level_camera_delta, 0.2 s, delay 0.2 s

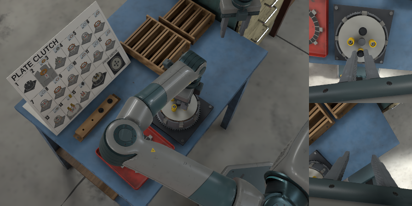R 287 1162 861, 0 100 0, 99 0 11, 60. L 115 1249 614, 0 100 0, 42 0 91, 18. Camera 2140, 0 90 44, 100 0 0

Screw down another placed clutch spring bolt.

R500500500500500500500 L500499500500437500500
